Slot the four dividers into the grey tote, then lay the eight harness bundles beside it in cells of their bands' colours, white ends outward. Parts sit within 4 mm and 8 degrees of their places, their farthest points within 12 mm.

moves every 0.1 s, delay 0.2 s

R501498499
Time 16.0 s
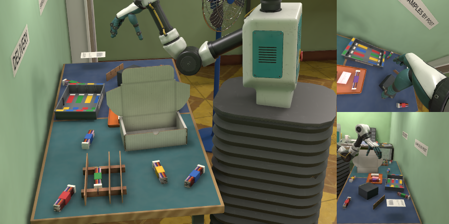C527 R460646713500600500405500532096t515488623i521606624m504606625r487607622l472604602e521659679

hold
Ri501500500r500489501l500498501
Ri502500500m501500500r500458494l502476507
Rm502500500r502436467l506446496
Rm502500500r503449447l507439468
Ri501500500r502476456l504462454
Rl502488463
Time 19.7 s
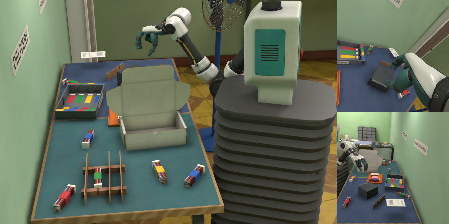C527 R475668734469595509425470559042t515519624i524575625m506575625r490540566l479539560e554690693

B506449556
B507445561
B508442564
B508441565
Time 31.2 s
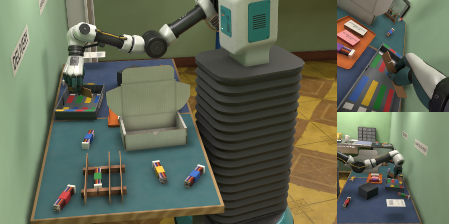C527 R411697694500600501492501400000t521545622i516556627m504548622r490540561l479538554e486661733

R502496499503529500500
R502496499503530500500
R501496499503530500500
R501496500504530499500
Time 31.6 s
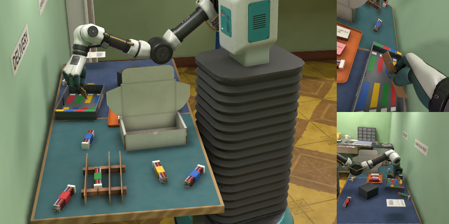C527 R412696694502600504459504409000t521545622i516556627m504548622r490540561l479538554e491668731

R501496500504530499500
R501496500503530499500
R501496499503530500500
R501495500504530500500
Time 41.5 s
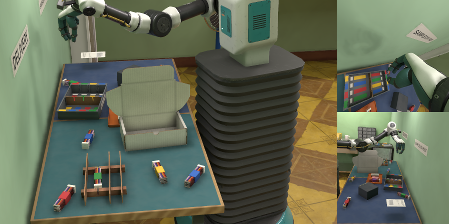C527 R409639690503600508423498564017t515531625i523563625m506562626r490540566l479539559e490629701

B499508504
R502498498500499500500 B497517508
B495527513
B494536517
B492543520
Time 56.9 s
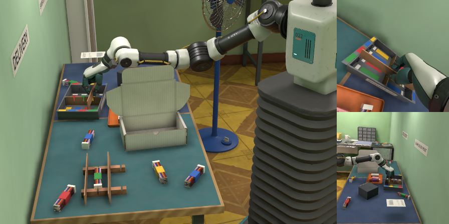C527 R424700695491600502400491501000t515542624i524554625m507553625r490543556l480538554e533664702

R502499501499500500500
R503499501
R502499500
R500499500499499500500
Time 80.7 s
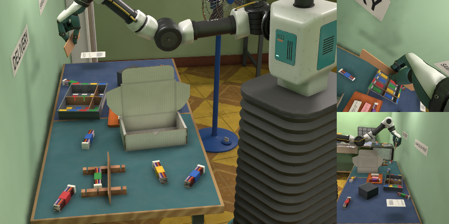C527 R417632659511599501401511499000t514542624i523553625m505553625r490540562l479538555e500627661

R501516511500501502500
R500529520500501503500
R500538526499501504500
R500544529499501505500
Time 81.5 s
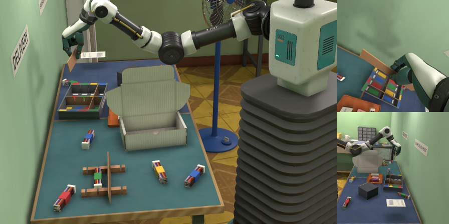C527 R415653671503600501400503501000t514542624i523553625m505553625r490540562l479538555e504648679

R501545530500501505500
R502546529500501505500
R501545529499501505500
R502543526499501505500
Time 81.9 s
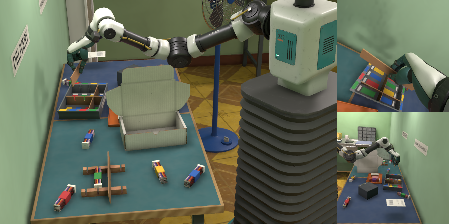C527 R415672683497600501400497503000t514542624i523553625m505553625r490540562l479538555e513658697

R502539521500501504500
R502529513
R501518506500500501500
R501507501
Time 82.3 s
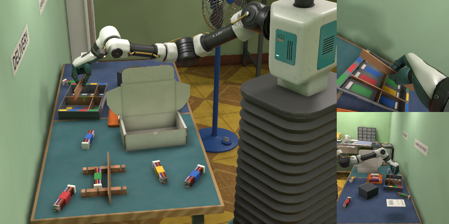C527 R415690694491600500401491504000t514542624i523553625m505553625r490540562l479538555e521662710

hold
R502498500
hold
hold
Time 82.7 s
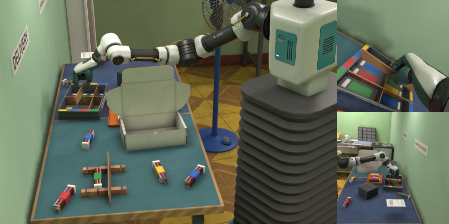C527 R415696695490599500401490504000t514542624i523553625m505553625r490540562l479538555e522663710

R502501501503498502500
R503504501504496503500
R504505501504496502500
R503502501
R502500500
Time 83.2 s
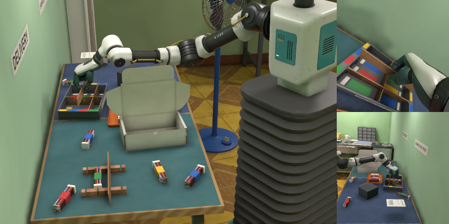C527 R415697696488599503401488500000t514542624i523553625m505553625r490540562l479538555e523664711

R502500499
R501500500
R500499500
R500499499
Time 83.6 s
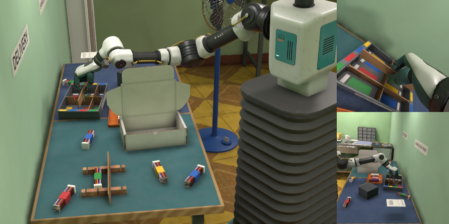C527 R415698696487599504401487499000t514542624i523553625m505553625r490540562l479538555e524665711

R502499498
R503499497
R502499497
R501499498499500500500
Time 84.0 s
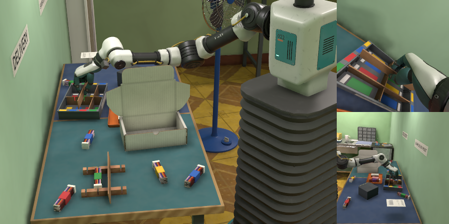C527 R415699696487599504401487499000t514542624i523553625m505553625r490540562l479538555e524665711

R501499499
R502499500
hold
R501499500
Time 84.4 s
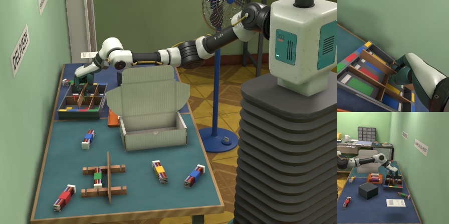C527 R415699695487599504401487499000t514542624i523553625m505553625r490540562l479538555e524665710

R500499500500499500500
R502499500499500500500
R503499501499501501500
R502499501
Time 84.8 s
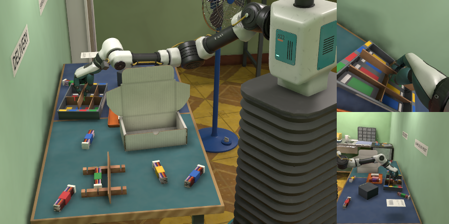C527 R415700695488599503401488499000t514542624i523553625m505553625r490540562l479538555e524665710

R500500501500499500500
R501501500499499500500
R503501500499500500500
R503501501
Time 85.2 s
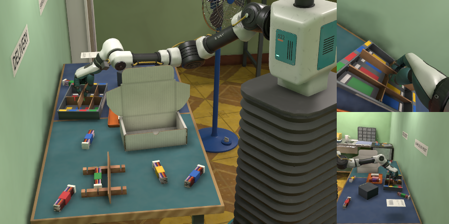C527 R415700696487599502401487499000t514542624i523553625m505553625r490540562l479538555e524665711

R502502501
hold
R501503500
hold
hold
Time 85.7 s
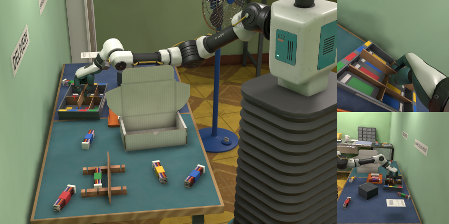C527 R415700696487599502401487499000t514542624i523554625m505553626r490540562l479538555e524665711

R502505500
R502507500
R502508500
R502510501
Rt504525489
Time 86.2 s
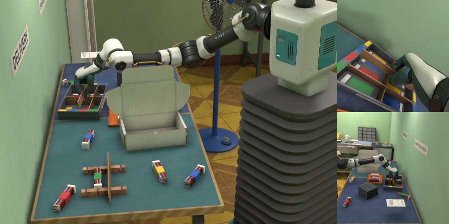C527 R415700696486599502401486499000t514542624i523554625m505553626r490540562l479538555e524665711

Rt504524489
R501511500
hold
hold
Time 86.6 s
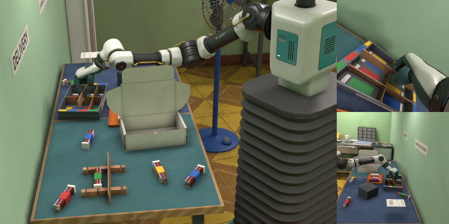C527 R415700696486599501401486499000t514542624i523554625m505553626r490540562l479538555e524665711

R502504500t502513495i499491496m500491495
R502499500t500499500i500499500m500499500
R502498500t500498500i500502500m500502500
R502497500t500496500i499504500m500504500
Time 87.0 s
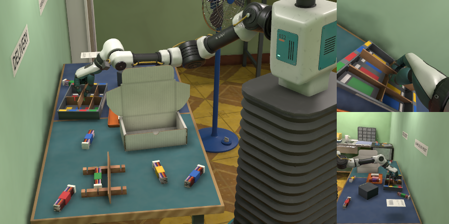C527 R415700696486599502401486499000t514542624i523554625m505553626r490540562l479538555e524665711

R502491500499501498500t500492500i500508500m500507499r500500501l500500501
R501483500499502496500t500491500i500507500m500507499r500500502l500501503
R500478500499503495500t500494500i501503500m501504500
R500479500500503495500t500499500m501501500r500500502l500501503
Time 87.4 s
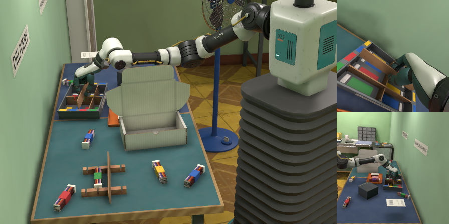C527 R415700696488599501401488500006t515537624i523558625m505557626r490540562l479538555e524664711

R501486500r500500502
Ri500499500r500500502
Rl500500501
hold
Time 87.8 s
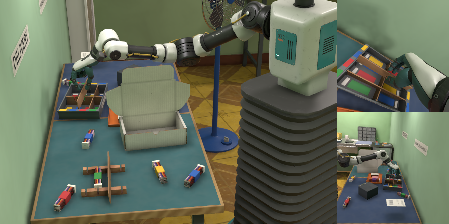C527 R414693696494600501400494503014t515532624i524561625m506561625r490540564l479539558e520662709

hold
Rt500504500i500495500m500495500
hold
Rt500504500i500495500m500495500
Rt500504500i500494500m500495500
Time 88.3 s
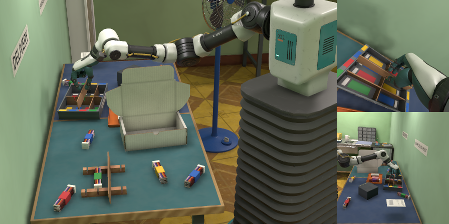C527 R415693696494600501400494503009t515534624i524559626m506559625r490540566l479539559e520662709

Rt500504500i500495500m500495500
Rt500504500i500495500m500495500
R501499500t500504500
R501503500t500501499i500497499m500499499
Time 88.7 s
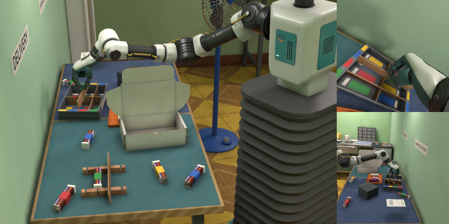C527 R415693696494600501400494503000t515539624i524552626m506553625r490540566l479539559e520662709

R502506500t501506498i499496498m500496498r500500499l500500499
R502508500t501511496i498495497m500494497r500500497l501500497
R502507500t501508498i499496499m500496499
R501507499i499497499r500500497
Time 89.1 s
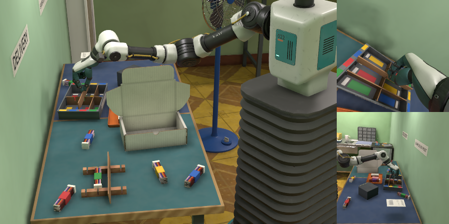C527 R415695696494600501400494503000t515541624i524549625m506550625r490540565l479539559e520662708

R501507499t501508498r500500497l500501498
R502508500t501508497m499496498l500500498
R502505500r500500497l500501498
R502502500r499501498l500501498
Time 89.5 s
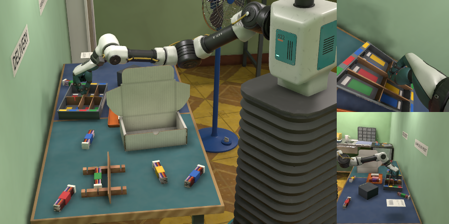C527 R414698696494600501400494503000t515541624i523548625m507550625r490540561l479539556e521663707

Rt502511497i499496499m500496498
Rt502512496i499497498r500501498l500501498
Ri499495498m500495497r500501498
Rr500501498l500501498
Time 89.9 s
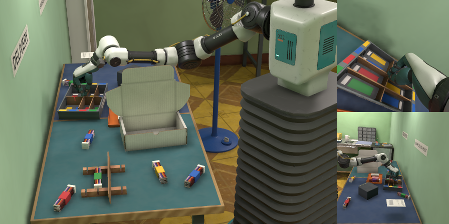C527 R414700696494600501400494503000t514542624i523548625m506550625r490541559l479540553e521664707

R501501500
R501504500r500501499
R502506499t501509497i498496498m499496498
R502506500i498497498
